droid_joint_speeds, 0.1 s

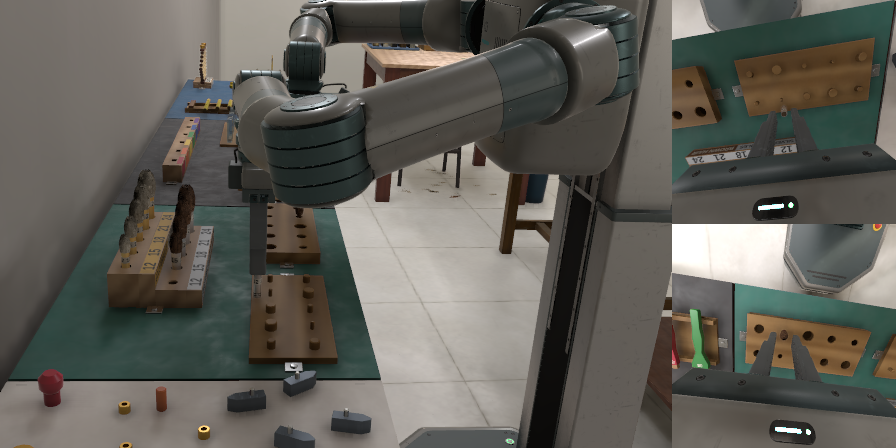R joints 83 51 -99 136 -103 83 -95, 422 -224 74, 0 0 -100, -1 100 0, 29. L joints 77 34 -89 119 -102 90 -95, 500 119 69, 0 0 -100, -1 100 0, 27. Torso joints 673. Base. Camera 489 1169 522, -10 -93 -34, -100 8 5

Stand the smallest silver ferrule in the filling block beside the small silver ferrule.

[-0.10, -0.01, -0.04, -0.05, -0.13, -0.05, -0.02, 0.77, -0.09, -0.01, -0.05, -0.04, -0.11, -0.06, -0.02, 0.79, 0.001, 0.000, 0.000, 0.00]
